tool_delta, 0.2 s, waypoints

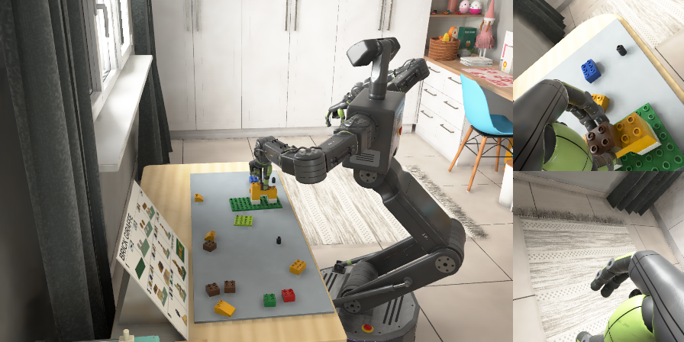R 407 821 2448, -1 100 -2, -80 0 60, 50, tips 15 14 124, 24 79 125, 6 79 126, -10 40 66, -21 39 60. L 40 822 1742, 0 100 1, 18 1 -98, 27, tips 15 -25 124, 24 -67 125, 6 -67 125, -10 -42 56, -22 -42 51. Base. Camera 911, 1 40 92, 100 -1 0

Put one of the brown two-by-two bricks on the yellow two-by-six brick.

R500500500500500500499t500500500i500500500m500500500r500500500l500500500 L499501499500500500504t500501500i499498500m500498500r500500500l501501500 B500500500
